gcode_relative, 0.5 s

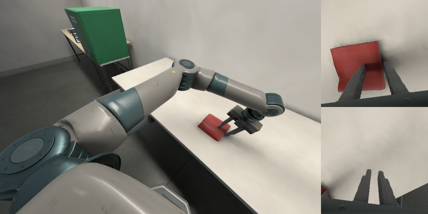R 527 -403 1001, 0 0 -100, -82 -58 0, 18. L 594 -92 832, 7 23 -97, -30 -92 -24, 47. Base. Head 32 46. Camera 124 40 1366, 59 37 -72, 53 -85 0

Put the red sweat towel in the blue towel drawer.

T2 G91 G1 X-0.2 Y0.1 Z-8.0
